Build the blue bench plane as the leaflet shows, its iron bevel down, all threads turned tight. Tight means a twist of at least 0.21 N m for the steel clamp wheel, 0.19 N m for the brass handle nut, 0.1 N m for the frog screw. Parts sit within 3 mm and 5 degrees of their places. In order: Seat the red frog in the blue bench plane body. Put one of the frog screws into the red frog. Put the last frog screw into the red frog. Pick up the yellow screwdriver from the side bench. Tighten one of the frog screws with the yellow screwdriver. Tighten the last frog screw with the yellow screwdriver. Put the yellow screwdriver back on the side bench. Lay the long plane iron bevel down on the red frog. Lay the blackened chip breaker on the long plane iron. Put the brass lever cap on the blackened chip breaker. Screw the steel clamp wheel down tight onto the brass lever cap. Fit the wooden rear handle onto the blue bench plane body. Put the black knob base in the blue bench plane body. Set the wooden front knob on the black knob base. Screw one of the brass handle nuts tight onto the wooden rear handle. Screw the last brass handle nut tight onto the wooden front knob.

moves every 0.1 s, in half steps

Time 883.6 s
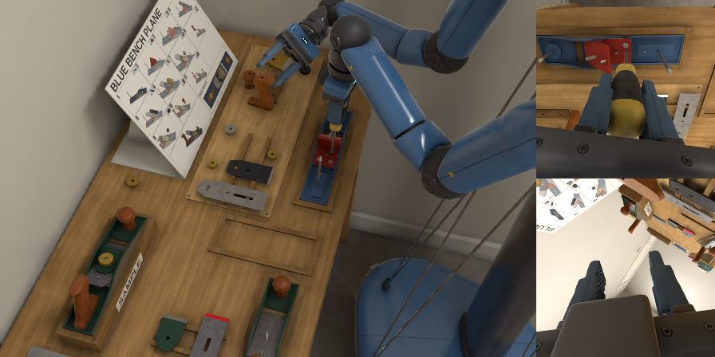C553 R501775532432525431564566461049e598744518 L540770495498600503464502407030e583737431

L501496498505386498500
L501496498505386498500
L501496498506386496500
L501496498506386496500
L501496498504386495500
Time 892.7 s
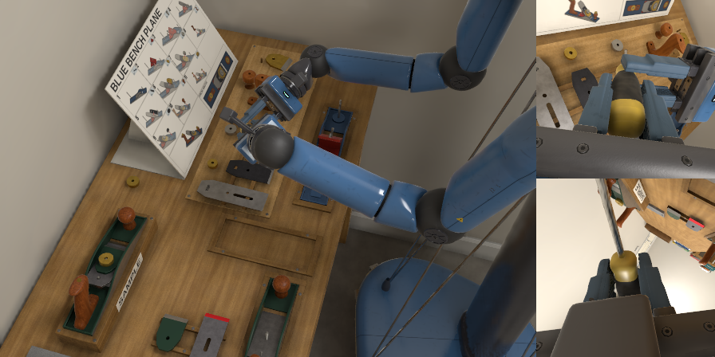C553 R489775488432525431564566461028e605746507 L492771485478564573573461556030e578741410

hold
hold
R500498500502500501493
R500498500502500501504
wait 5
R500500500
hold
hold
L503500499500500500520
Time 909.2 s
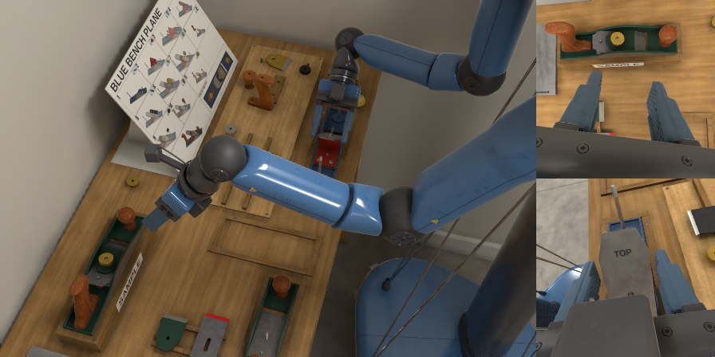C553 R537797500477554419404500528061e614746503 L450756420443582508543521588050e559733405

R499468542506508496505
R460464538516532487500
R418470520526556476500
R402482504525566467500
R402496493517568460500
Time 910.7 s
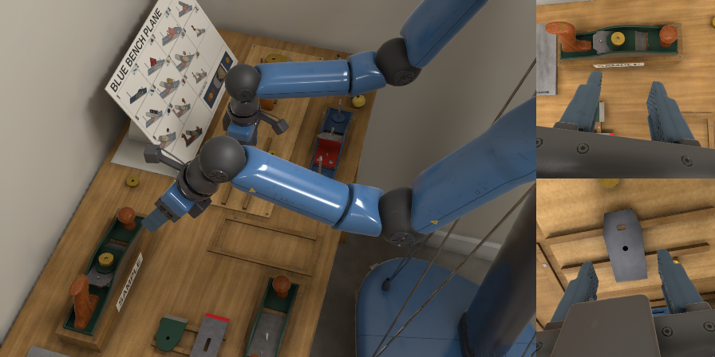C553 R489799491500600500527500596066e568735500 L450756420443582508543521588050e559733405

hold
hold
hold
hold
R499516497
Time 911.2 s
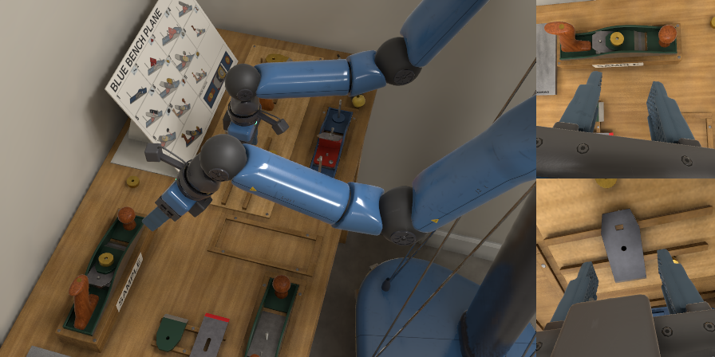C553 R489799492500600500528500596066e568735501 L450756421443582508543521588050e559733405

R499534497
R501544498
R500546500
R501544498
R501536498
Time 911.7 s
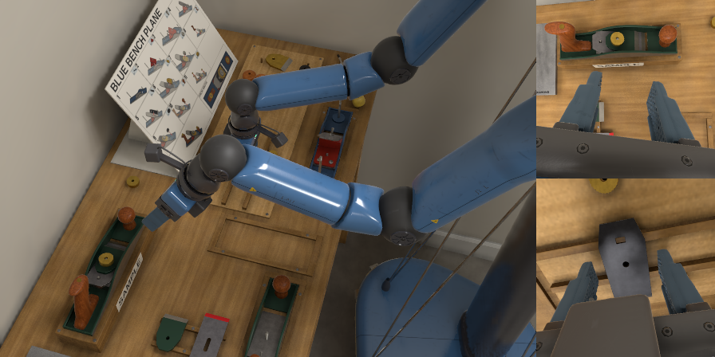C553 R489811491500600500528500596066e566734500 L450756421443582508543521588050e559733405

R501520498
hold
hold
R500498500
R500498500500500500478
hold
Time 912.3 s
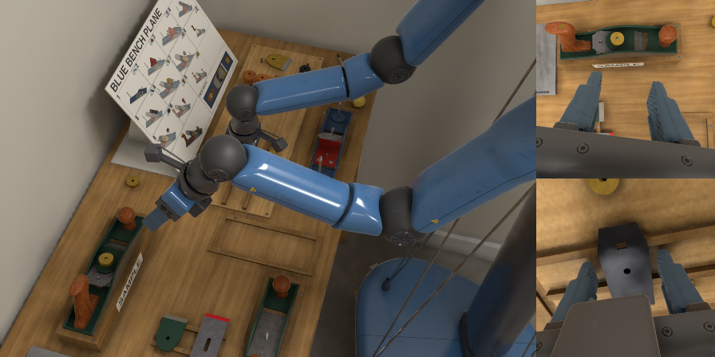C553 R489813491500600500528500596066e565733500 L450756421443582508543521588050e559733405

R500500500
hold
hold
hold
hold
R500498500500500500493
R500498500500500500504
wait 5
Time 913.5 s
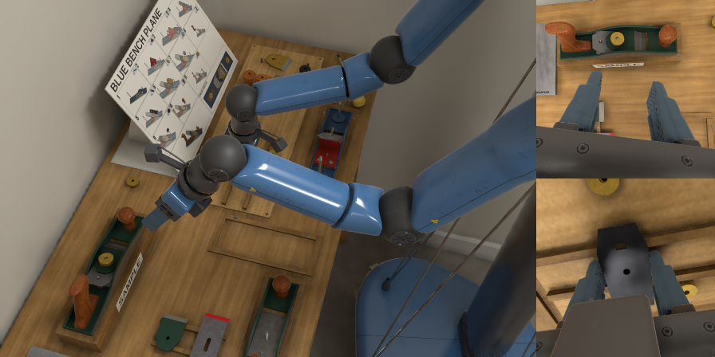C553 R489813491500600500528500596050e565733500 L450756420443582508543521588050e559733405

R500476500
R504452506497496501500
R523450530488480504500
R544462555478460507500
R559476569472444513500
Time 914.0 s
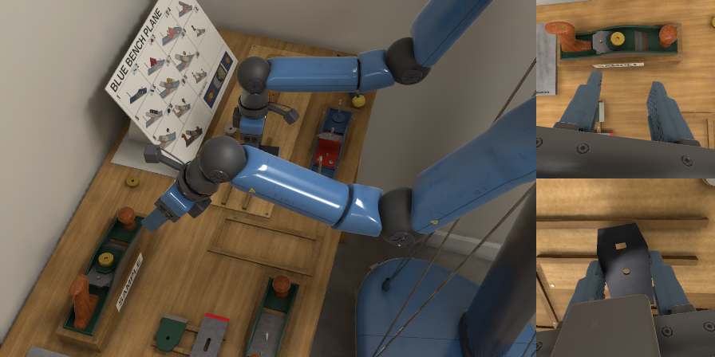C553 R495803499497599488507512599050e574738504 L450756420443582509543521588050e559733405

R571486573470438523500
R576486565475436533500
R576478554481436540500
R576470541486438544500
R579468534488438549500
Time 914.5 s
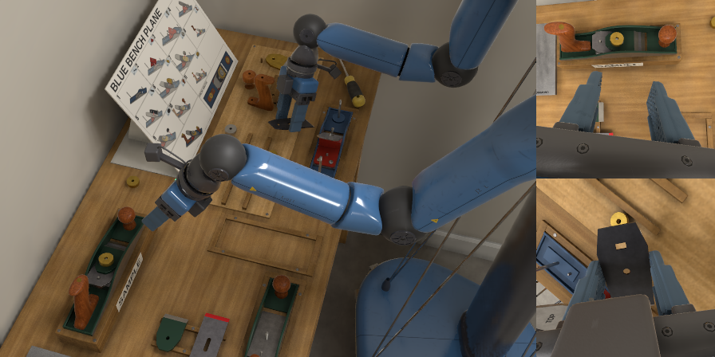C553 R516797514478589461444521580050e601745509 L450756421443582508543521588050e559733405

R580470526492438550500
R581480518493438547500
R586504509489438536500
R585528502482440525500
R561538491484456515500
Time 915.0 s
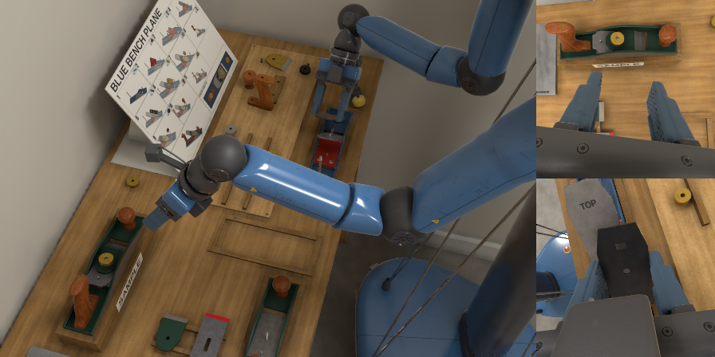C553 R538797517476574437407501536050e613746504 L451756420443582508543521588050e559733405

R534536483488474508500
R516522487493486502500
R504506495
hold
hold
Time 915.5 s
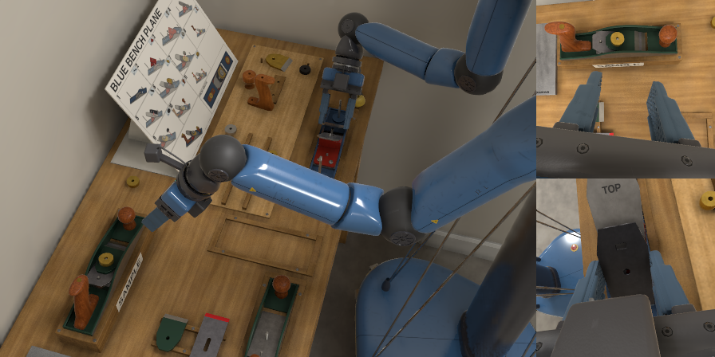C553 R541801515481570432404500528050e612746504 L450756420443582508543521588050e559733405

R500500500
R499504497
R500506496502500501500
R500506494
R498506493
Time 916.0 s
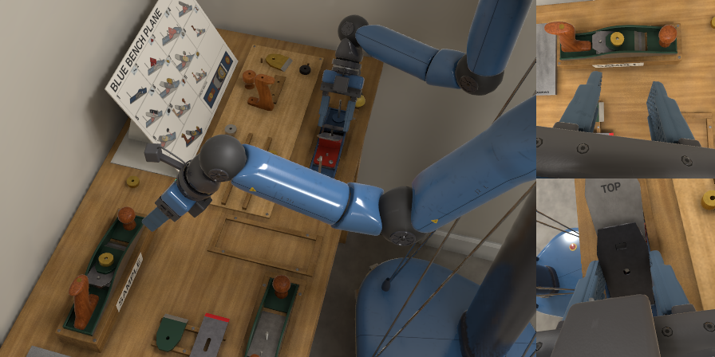C553 R541803514480571432404500528050e613746504 L450756421443582508543521588050e559733405

R498508493
R498508493
R498506493
R498506493
R498506493
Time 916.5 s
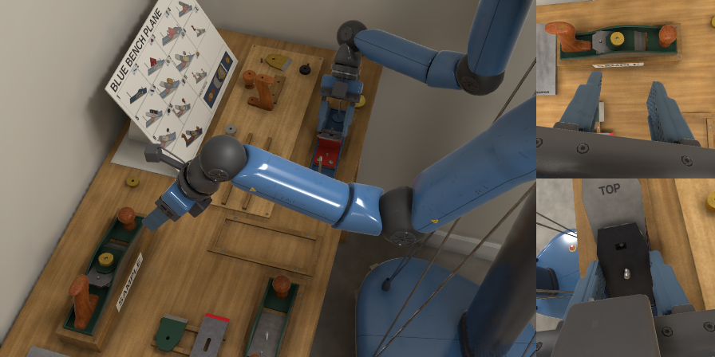C553 R540805512480571432404500528050e613746504 L450756421443582508543521588050e559733405

R498506493
hold
hold
R500500500500500500510
hold
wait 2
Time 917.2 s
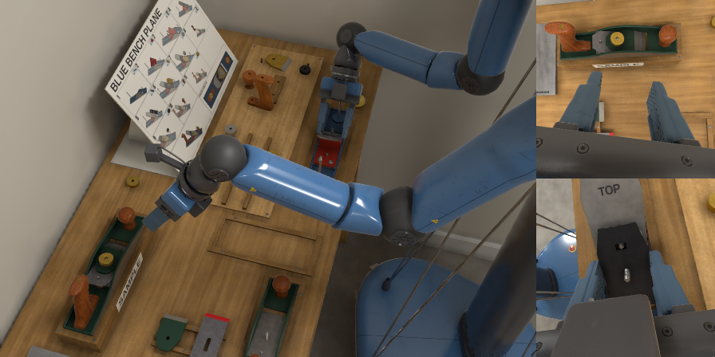C553 R540805511480571432404500528057e613746504 L450756420443582508543521588050e559733405

hold
hold
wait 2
R506480517
R507464539502504501506
R484468565510522502500
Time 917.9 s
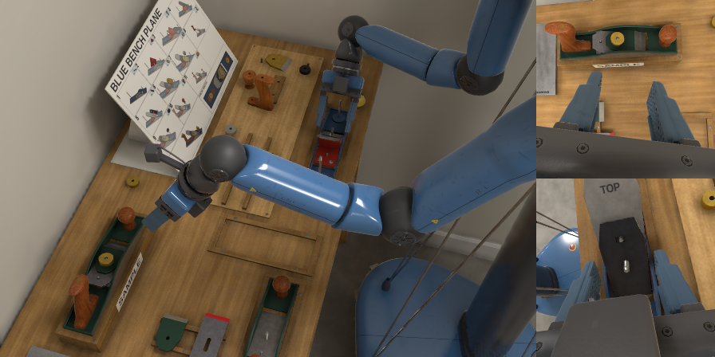C553 R541801515479571433404499529060e613746504 L450756420443582508543521588050e559733405

R460482583516544502500
R437496600523564507500
R426508611525576507500
R429514614519578501500
R439520618509576488500
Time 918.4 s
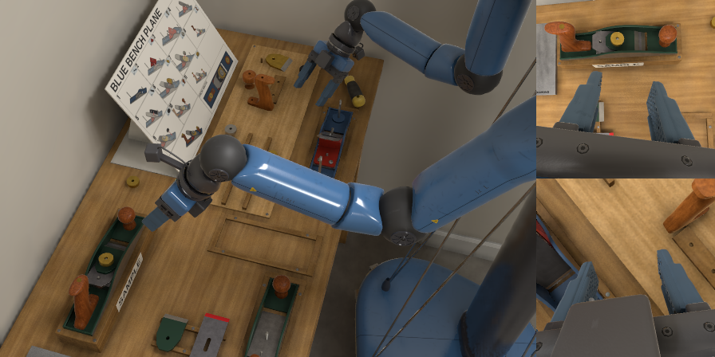C553 R525801543448580469436488576066e612746505 L450756420443582508543521588050e559733405

R443528618496574475500
R447532613490572464500
R452526610487574455500
R456514605485576449500
R465494594490576447500
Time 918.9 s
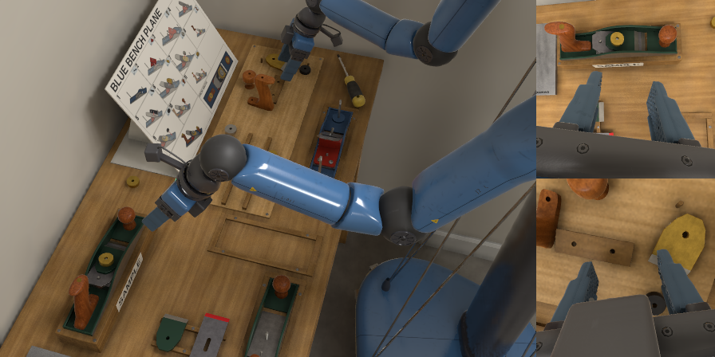C553 R511808574468594493500508600066e589741525 L450756421443582508543521588050e559733405

R474476580496574449500
R482466559501560458500
R490466539503544469500
R497478518502524484500
hold
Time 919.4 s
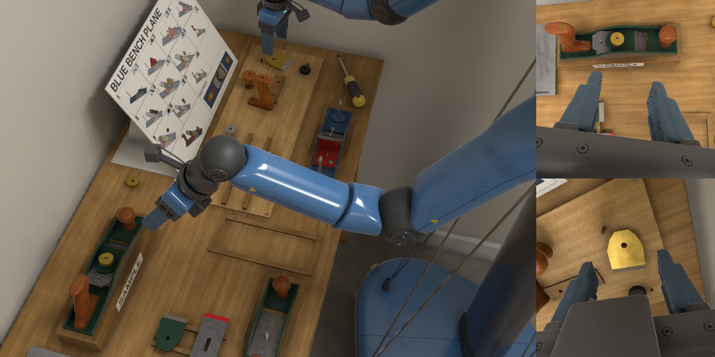C553 R506801588500600500548500587066e568728539 L450756421443582508543521588050e559733405

hold
R500500500
hold
R500502500
R500516500
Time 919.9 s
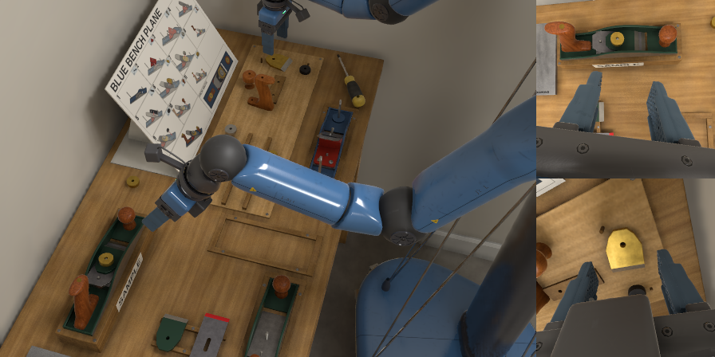C553 R507802588500600500549500587066e568728539 L450756420443582508543521588050e559733405

R499532497
R499542497
R498546499
R498544499
R498536499
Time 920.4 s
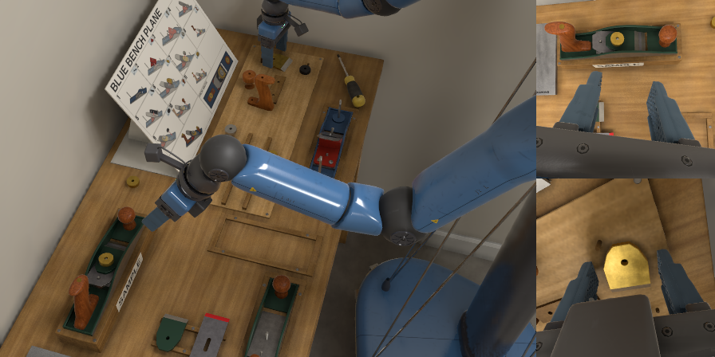C553 R506814588500600500549500587066e565724542 L450756421443582508543521588050e559733405

R499520497
hold
R501500498
hold
R502500501500500500479
hold
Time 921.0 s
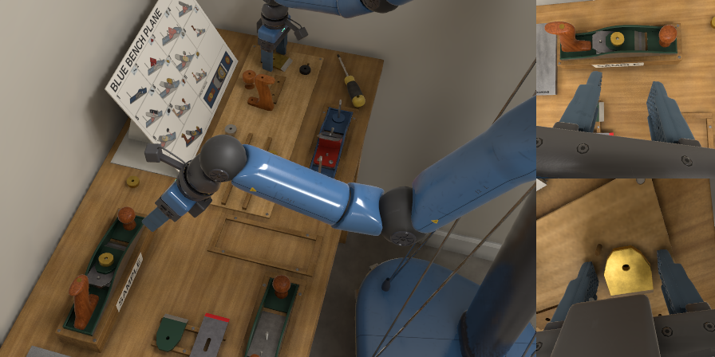C553 R506815588500600500549500587066e563723543 L450756420443582508543521588050e559733405

hold
hold
hold
hold
hold
hold
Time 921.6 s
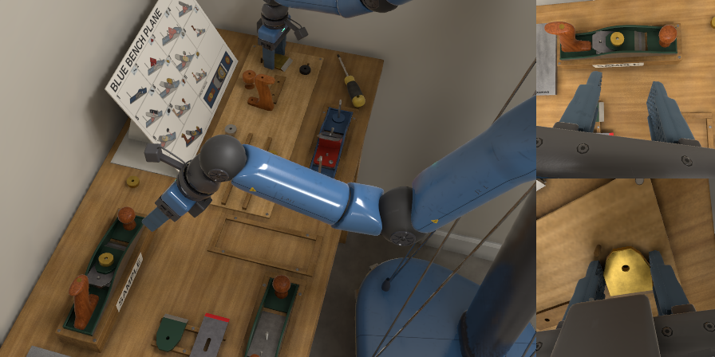C553 R506815588500600500549500587050e563723543 L450756421443582508543521588050e559733405

R501498498500500500494
hold
R500498500
hold
hold
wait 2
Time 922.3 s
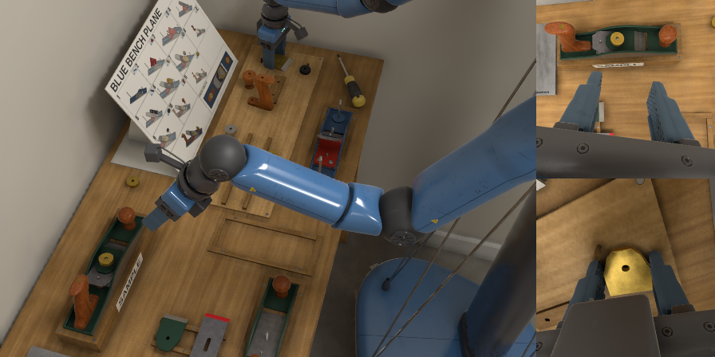C553 R506815588500600500549500587050e563723543 L450756421443582508543521588050e559733405

R500498500
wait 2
R500470500
R500446496500494504500
R507458477499476519500
R515482454498454533500
